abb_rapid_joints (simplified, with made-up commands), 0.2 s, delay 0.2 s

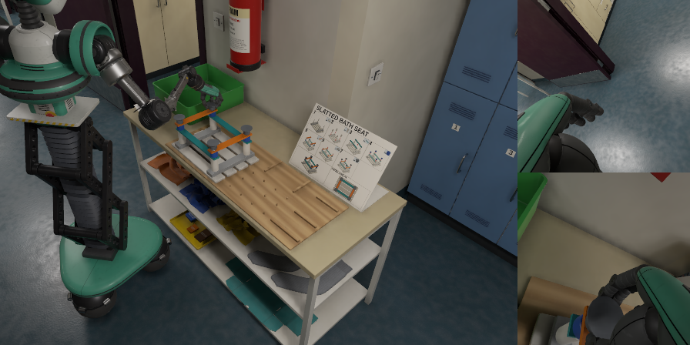R joints -15 37 15 105 9 -74 59, 377 -513 170, 1 1 -100, 53 -85 0, 28, tips 16 25 123, 24 69 125, 7 68 124, -10 43 56, -22 42 51. L joints 28 121 -54 138 58 -26 54, 329 379 331, 0 0 -100, -100 -1 0, 96, tips 15 12 123, 21 -106 124, 4 -106 125, -13 -107 122, -28 -104 102. Torso joints 420. Base. Camera -1294 -976 1220, 76 10 -65, 15 -99 2
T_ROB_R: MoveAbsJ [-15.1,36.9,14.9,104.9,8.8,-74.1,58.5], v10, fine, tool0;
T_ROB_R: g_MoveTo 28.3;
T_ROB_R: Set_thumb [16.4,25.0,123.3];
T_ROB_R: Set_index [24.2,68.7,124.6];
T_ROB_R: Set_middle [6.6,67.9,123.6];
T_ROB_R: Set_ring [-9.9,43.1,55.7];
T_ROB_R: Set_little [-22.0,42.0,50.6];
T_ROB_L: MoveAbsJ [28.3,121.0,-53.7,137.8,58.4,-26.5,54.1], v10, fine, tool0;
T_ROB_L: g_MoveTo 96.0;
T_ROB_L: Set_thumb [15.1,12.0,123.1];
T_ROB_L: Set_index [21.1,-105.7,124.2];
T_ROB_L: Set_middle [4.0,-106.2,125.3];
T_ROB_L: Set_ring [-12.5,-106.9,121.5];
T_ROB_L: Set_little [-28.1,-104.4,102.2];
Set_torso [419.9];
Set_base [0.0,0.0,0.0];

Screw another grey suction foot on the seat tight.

T_ROB_R: MoveAbsJ [4.7,26.2,9.8,93.1,-12.4,-102.0,87.1], v400, fine, tool0;
T_ROB_R: g_MoveTo 14.5;
T_ROB_R: Set_thumb [16.6,31.8,122.3];
T_ROB_R: Set_index [23.2,65.5,124.5];
T_ROB_R: Set_middle [6.6,65.7,123.6];
T_ROB_R: Set_ring [-9.9,43.6,55.4];
T_ROB_R: Set_little [-21.4,41.2,51.3];
T_ROB_L: MoveAbsJ [28.6,121.4,-54.1,138.2,58.2,-26.2,54.3], v10, fine, tool0;
